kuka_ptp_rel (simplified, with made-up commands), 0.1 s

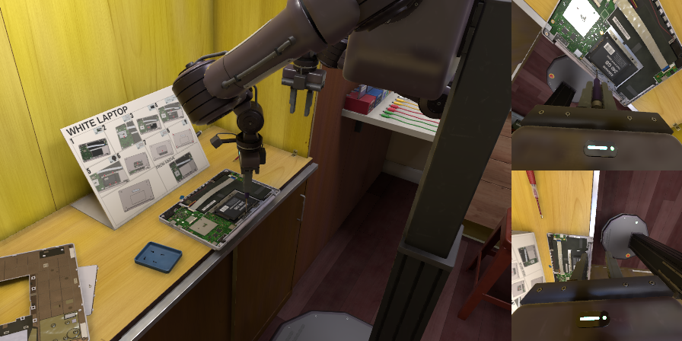R joints -21 5 -12 132 -1 -110 94, 322 -172 1047, 1 -1 -100, -99 -16 0, 32. L joints 50 17 -92 80 -67 -34 4, 367 25 876, 0 0 -100, 61 -79 0, 15. Torso joints 936. Base. Camera -99 800 1501, 42 -73 -54, -85 -52 5

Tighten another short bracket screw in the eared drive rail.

L: PTP_REL {A1 0.93, A2 -0.24, A3 -1.27, A4 -0.01, A5 0.35, A6 0.92, A7 -5.31}
L: GRIP(0.0)
